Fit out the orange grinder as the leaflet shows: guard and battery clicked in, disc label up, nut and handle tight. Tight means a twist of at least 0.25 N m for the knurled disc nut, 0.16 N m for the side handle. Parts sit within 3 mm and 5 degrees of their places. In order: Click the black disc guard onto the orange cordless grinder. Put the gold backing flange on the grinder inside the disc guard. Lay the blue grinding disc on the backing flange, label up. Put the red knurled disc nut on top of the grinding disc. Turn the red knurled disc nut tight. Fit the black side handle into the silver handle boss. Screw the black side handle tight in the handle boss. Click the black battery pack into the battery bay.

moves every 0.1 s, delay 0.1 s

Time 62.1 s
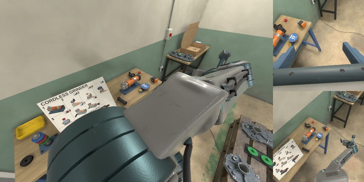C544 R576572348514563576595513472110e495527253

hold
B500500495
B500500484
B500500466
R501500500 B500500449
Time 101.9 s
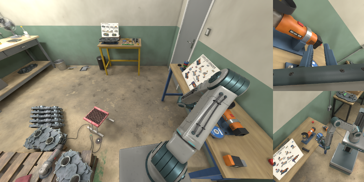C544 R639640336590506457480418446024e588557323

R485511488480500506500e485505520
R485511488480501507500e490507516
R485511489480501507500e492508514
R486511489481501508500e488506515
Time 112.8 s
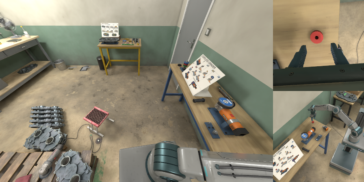C544 R704656274500600500500500400056e620575255

R503511503
R506524505
R505535505
R503535502
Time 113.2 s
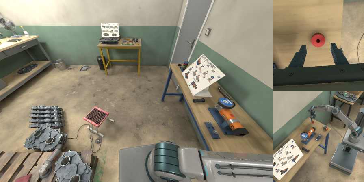C544 R705664275500600500500500400056e622581256

R500529499
R500521499
R500511500
hold
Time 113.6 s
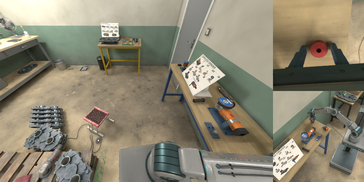C544 R705673275500600500500500400056e624585257

R500500500
hold
R500500500500500500460
R500499500500500500460
R500499500500500500462
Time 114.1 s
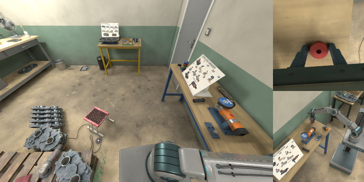C544 R705673275500600500500500400038e624585257

R500499500
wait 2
R498487503
R496474509500499500500
R490467524500496500500
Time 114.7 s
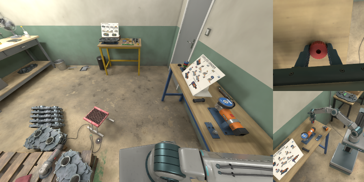C544 R705670276500600500500500400038e623582257

R484470538500494500500
R480472548500492500500
R479472549500492500500e491476515
R479473549500492501500
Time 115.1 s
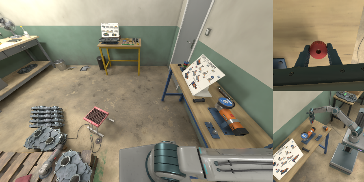C544 R699658291501600500509500400038e619571263

R480473549500492501500
R479473550501492500500
R479473550500492500500
R479475550500492500500
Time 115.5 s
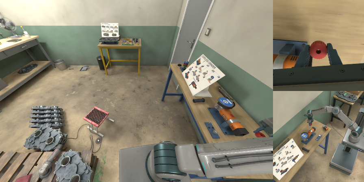C544 R690648311501600500520500402038e615564270

R479477551500492501500
R479479552500492500500
R479480552500492500500
R478482553500491500500
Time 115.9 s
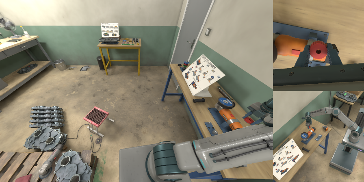C544 R682639331500600500531500405038e612561281

R478484553501491500500
R478490553501491500500
R479496552500492500500
R482501543500493500500
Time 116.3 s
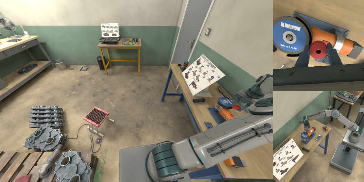C544 R673633352500600500542500409038e610562293

R487503531500495500500
R494502515
hold
hold
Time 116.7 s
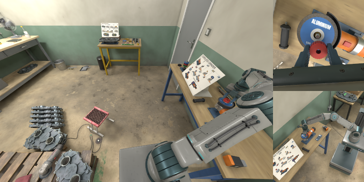C544 R669634363500600500547500412038e609564298

hold
hold
R506499503
R512500505
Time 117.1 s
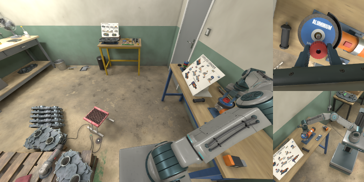C544 R669634363500600500547500412038e610564299

R514502506
R511504505
R506504503
R503505501
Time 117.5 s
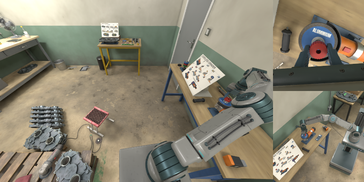C544 R674635365500600500547500412038e611570303

R501506500
R500506500
hold
hold
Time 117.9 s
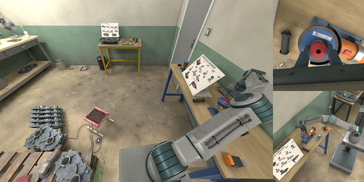C544 R674637365500600500547500412038e612571303

R500500500500523500500
R500501500500546500500e498498502
R500501500500559500500
R500501500501560501500
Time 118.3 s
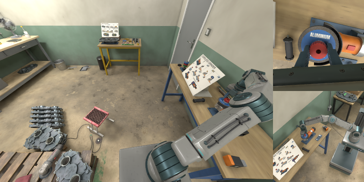C544 R674637365500600500509500400038e611570304

R500501500501561500500
R500500500500561500500
R500500500500561500500
R500500500501560500500
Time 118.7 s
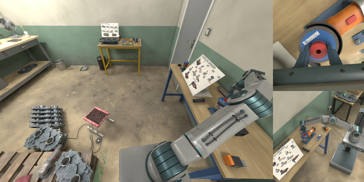C544 R674637365500600500432500426038e609569307

R500500500501560500500
R500500500501560500500
R500500501500561500500e497500505
R500500501501561500500
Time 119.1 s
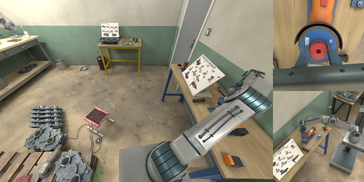C544 R674637365500600500400500500038e607567309

R500500501501561500500
R500500500501560501500
R501500500501560501500
R501500500501561501500
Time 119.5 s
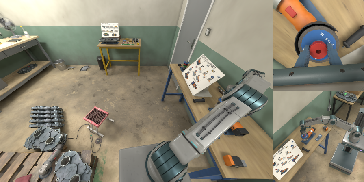C544 R674637365500600500433501575038e605567312

R501500501501561501500
R501500501501561500500
R501500501501560500500
R501500500501560500500
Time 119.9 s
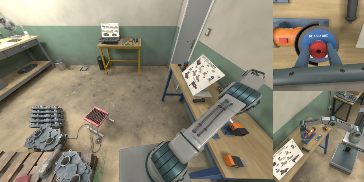C544 R674637365500600499511501599038e603567315

R501500500501561500500
R501500500501561500500
R501500500501561500500
R501500500501560500500
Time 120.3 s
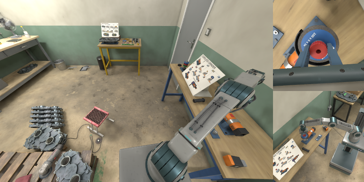C544 R674637365500600499581500558038e600567319

R500500500501561500500
R500500500501557500500
R500500500500537500500
R500500500500515500500
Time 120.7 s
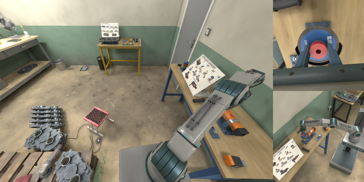C544 R674638365500600500598500483038e598567321

hold
hold
R500500500500499500510
R500500500500494500509
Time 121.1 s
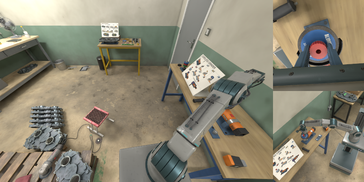C544 R674638365500600500597500477043e598567322

R500500500500474500500e504498493
R500500500500454500500
R500500499500442499500
R500500500500440499500
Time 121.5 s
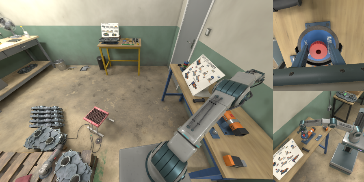C544 R674638365500600500598500519047e600567319

R499500501500439500500
R500500500499439500500
R500501500500440500500
R500499500500440499500
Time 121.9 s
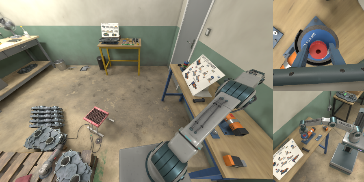C544 R674638365500600500551500586047e602567316

R500499499500440500500
R500500500500439500500
R500501500500439500500
R500500500500439499500
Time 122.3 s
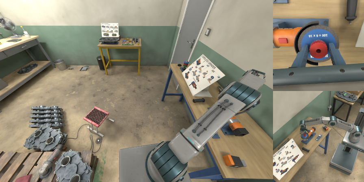C544 R674638365500600500470500596047e604567313

R500499499500440499500e506501490
R499500500499440499500
R500500500499440500500
R500500500500440500500
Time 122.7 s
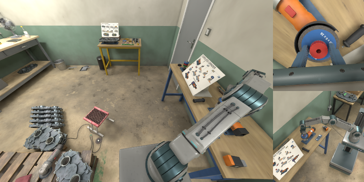C544 R674638365500600500409500542047e606567310

R500500500500440500500
R500500499500439499500
R499500500500439499500
R500500500500440500500
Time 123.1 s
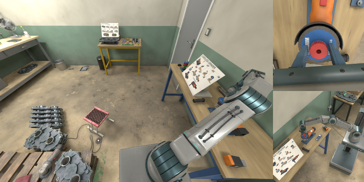C544 R674638365500600500408500461047e608568307

R500500500500440500500
R500500500500439499500e508504492
R500500500500439499500
R500500499500440499500
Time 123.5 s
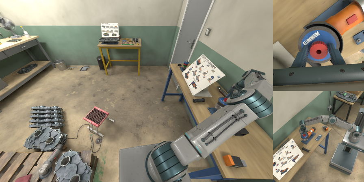C544 R674638365500600500468500405047e611570304

R500500500500440500500
R499500500500443500500
R500500500500460500500
R500500500500480500477
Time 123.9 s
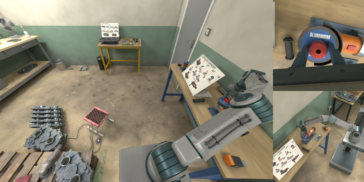C544 R674638365500600500545500411047e612571303

hold
R500500499500504500500
R500500500500525500500
R500500500500546500500
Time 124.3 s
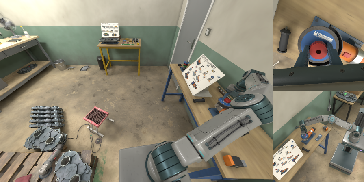C544 R674638365500600500549500413039e612571303

R500500500500558500500
R500500500500560500500
R500500500500560500500e496497504
R500500500500561500500
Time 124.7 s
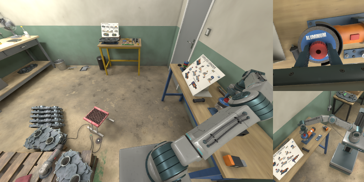C544 R674638365500600500474500403039e610569305

R500500500500561501500
R500500500500561501500
R500500500500560500500
R500500500500560500500
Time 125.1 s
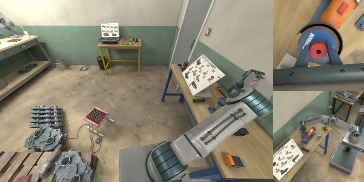C544 R674638365500600500411500455039e608568308

R500500500501561500500
R500500500500561500500
R500500500500561501500
R500500500501560501500
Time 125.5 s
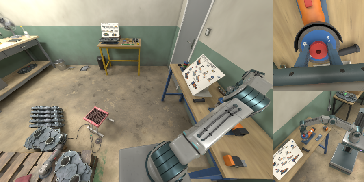C544 R674638365500600500407501536039e606567311

R500500501501560500500e497498504
R500500501501560501500
R501500500501561501500
R501500500501561501500
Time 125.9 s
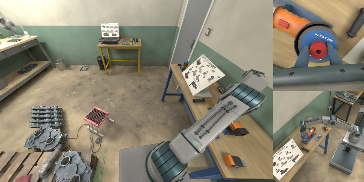C544 R674638365500600500464500593039e604567313

R501500500501561500500
R501500500501561500500
R501500500501560500500
R501500500501560500500
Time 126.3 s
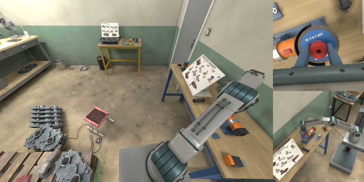C544 R674638365500600500546500589039e602567317

R500500500501561500500
R500500500500561500500
R500500500500561500500
R500500500500556500500
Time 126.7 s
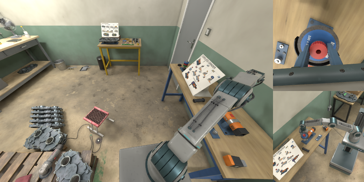C544 R674638365500600500597500526039e599567320

R500499500500537500500
R500499500501516500500
hold
hold
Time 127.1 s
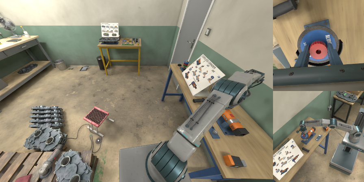C544 R674638365500600500598500482039e598567321

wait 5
R500498500500498500510
R500498500500493500508
R500498500500474500500
R500500500500454500500
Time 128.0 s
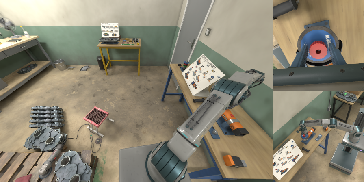C544 R674637365500600500599500489047e599567321

R500501500500442500500e507499490
R500500500500440499500
R500500500500440499500
R499500500499439499500
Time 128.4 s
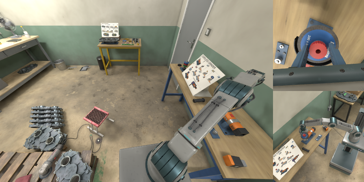C544 R674638365500600500578499562047e601566317

R499501500499439500500
R500500499500440500500
R500500499500440500500
R500500500500439500500
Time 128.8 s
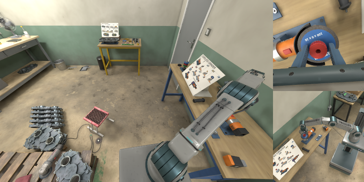C544 R674638365500600500507500600047e603566314

R499500500499439500500
R500500500500440499500
R500500500500440499500e507501490
R500499500500440500500
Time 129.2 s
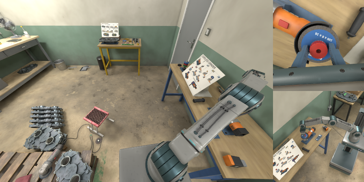C544 R674638365500600500430500572047e605567311

R500500500499440500500
R500500500500439499500
R499500500500439499500
R500500499500440500500
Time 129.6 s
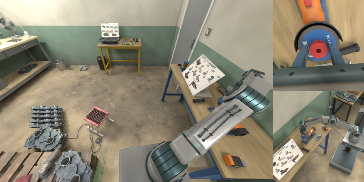C544 R674638365500600500400500496047e608568308

R500500500499440500500
R500500500500440500500
R500500500500439499500
R500500500500439499500
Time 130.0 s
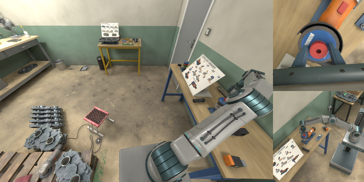C544 R674638365500600500436500423047e610569306

R500500500500439499500
R500500500500440500500e507506492
R500500500500440500500
R500500500500443500500
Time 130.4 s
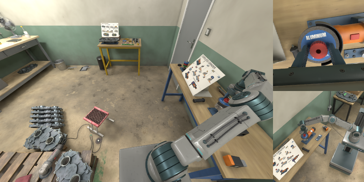C544 R674638365500600500514500401047e612571303

R500499500500460500500
R500500499500480500477
R500500500
R500500500500504500500
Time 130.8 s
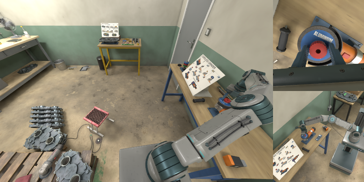C544 R674638365500600500558500419038e613572302

R500500500500525500500
R500500500500546500500
R500500500500558500500
R500500500500560500500
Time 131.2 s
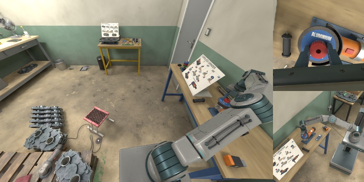C544 R674638365500600500521500402038e611570304

R500500500500561500500
R500500500500561500500e497498504
R500500500500561501500
R500500500501560501500
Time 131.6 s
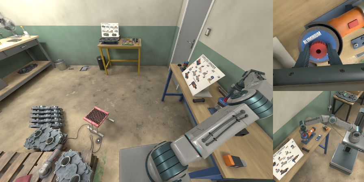C544 R674638365500600500441500419038e610569306

R500500500500560500500
R500500500500560500500
R500500500500561501500
R500500501500561501500
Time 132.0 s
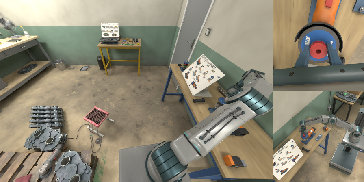C544 R674638365500600500401500489038e607568309

R500500501501561500500
R500500501501560500500
R500500501501560501500
R500500501501561501500
